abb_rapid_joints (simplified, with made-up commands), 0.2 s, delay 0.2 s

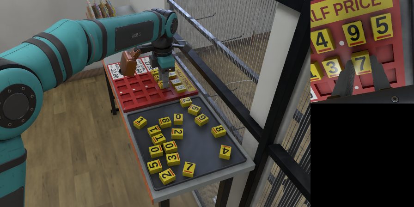R joints -60 19 86 0 74 -138, 450 680 38, 0 0 -100, 32 -95 0, 27. Camera 449 -105 606, -3 76 -65, 100 1 -4
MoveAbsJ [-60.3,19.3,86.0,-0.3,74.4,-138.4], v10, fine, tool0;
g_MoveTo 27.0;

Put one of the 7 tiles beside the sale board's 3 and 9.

MoveAbsJ [-60.4,19.5,86.7,-0.3,73.5,-138.3], v30, fine, tool0;
g_MoveTo 0.0;
